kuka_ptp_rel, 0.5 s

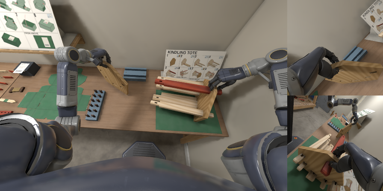R joints 69 67 -67 67 104 -103 -88, 444 -363 1128, 0 12 -99, 4 99 12, 11, tips 20 35 123, 26 63 126, 7 60 125, -10 42 56, -22 42 51. L joints 47 38 -38 96 43 -76 -13, 570 257 1147, 21 -11 -97, -92 31 -23, 12, tips 10 -30 124, 24 -55 125, 6 -60 126, -10 -43 56, -22 -41 51. Torso joints 760. Base. Head 4 60. Camera 98 7 1604, 50 3 -87, 6 -100 0

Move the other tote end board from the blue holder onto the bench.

R: GRIP(0.5)
L: PTP_REL {A1 -0.38, A2 0.14, A3 -0.02, A4 -0.58, A5 -2.05, A6 0.80, A7 1.46}
L: GRIP(0.0)
